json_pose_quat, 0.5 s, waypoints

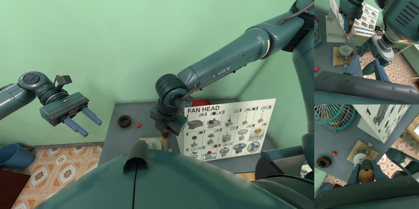R 291 -72 1003, 1 -1 -100, -74 -68 0, 33. L 308 175 1072, -55 -69 -48, -83 50 24, 42. Base. Head -8 48. Camera 107 -11 1372, 66 -9 -74, -14 -99 0
{"right": {"position": [0.291, -0.072, 1.003], "rotation": [0.004, 0.916, -0.402, 0.007], "gripper": 0.033}, "left": {"position": [0.308, 0.175, 1.072], "rotation": [0.488, 0.476, -0.715, 0.155], "gripper": 0.042}, "base": [0.000, 0.000, 0.000], "head": [-0.141, 0.836]}

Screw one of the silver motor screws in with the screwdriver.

{"right": {"position": [0.289, -0.074, 1.000], "rotation": [0.006, 0.531, -0.847, 0.001], "gripper": 0.000}}
